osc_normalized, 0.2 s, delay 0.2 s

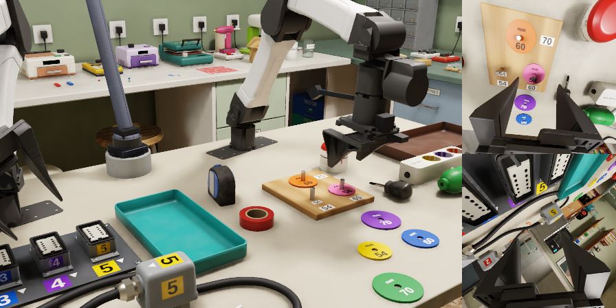R 291 -326 110, 79 31 -54, -5 90 43, 75. L 407 243 79, -5 0 -100, 20 98 -1, 72. Camera 934 -550 422, -69 64 -34, 68 73 0

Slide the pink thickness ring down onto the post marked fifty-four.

[0.000, 0.000, 0.000, 0.000, 0.000, 0.000, -1.00, 0.030, -0.035, -0.095, -0.007, -0.029, 0.022, -0.92]
